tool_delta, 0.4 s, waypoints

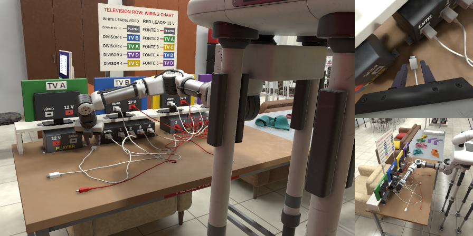R -357 428 1213, -2 86 50, 100 1 3, 35. Base. Camera 467, 1 25 97, 100 -3 0

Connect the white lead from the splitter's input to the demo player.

R490499522500500501465 B500501500
